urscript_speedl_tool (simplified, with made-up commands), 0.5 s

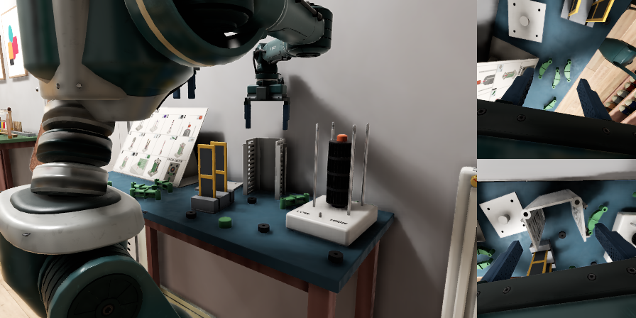R 85 65 931, 0 100 1, 90 0 -44, 110. L -161 -28 918, 0 100 0, -42 0 -91, 66. Base. Camera 285, 0 18 98, 100 0 0

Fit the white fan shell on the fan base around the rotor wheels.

right: speedl(in_tool([-0.002, -0.001, 0.131, -0.01, -0.02, 0.02]), a=5)
right: rq_move(0)
left: speedl(in_tool([0.000, 0.000, 0.000, 0.00, 0.00, 0.00]), a=5)
left: rq_move(101)
set_base([0.000, 0.000, 0.000])
